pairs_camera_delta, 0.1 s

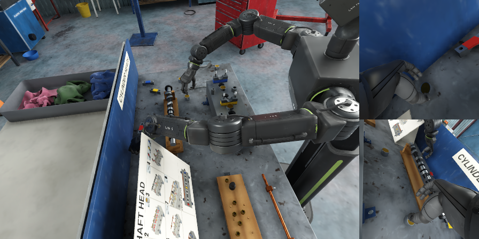R 55 -161 1074, 10 68 73, -70 57 -43, 43, tips 13 11 105, 20 67 106, 5 67 105, -8 34 56, -18 33 50. L -170 139 889, 9 68 73, 99 -12 0, 43, tips 13 -12 105, 20 -67 106, 5 -67 105, -9 -34 55, -18 -32 50. Base. Camera 773, -9 -68 -73

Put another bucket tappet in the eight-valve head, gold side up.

R: position x=-15 y=+6 z=+50 rotation rx=-0.3 ry=-3.5 rz=-2.9 grip=+1 thumb thumb_x=-1 thumb_y=+0 thumb_z=+0 index index_x=+0 index_y=+0 index_z=+0 ring ring_x=+0 ring_y=+0 ring_z=-1 little little_x=+0 little_y=+0 little_z=+0 | L: position x=+0 y=+0 z=+0 grip=+1 thumb thumb_x=+0 thumb_y=+0 thumb_z=+0 index index_x=+0 index_y=+0 index_z=+0 middle middle_x=+0 middle_y=+0 middle_z=+0 ring ring_x=+0 ring_y=+0 ring_z=+0 little little_x=+0 little_y=+0 little_z=+0 | base forward=+0 left=+0 turn_left=+0.0
